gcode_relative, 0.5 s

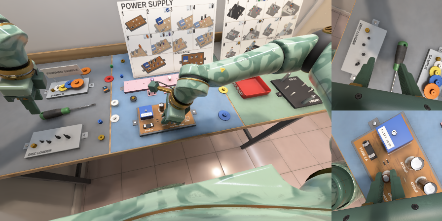R 391 -60 40, 10 33 -94, 96 -27 0, 14. L 477 331 136, -5 36 -93, 99 14 1, 46. Base. Head -12 58. Camera 163 -15 464, 52 -11 -85, -21 -98 0

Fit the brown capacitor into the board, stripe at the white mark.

T1 G91 G1 X0.8 Y-1.2 Z-8.4 A0.0 B0.0 C0.0 S0.0
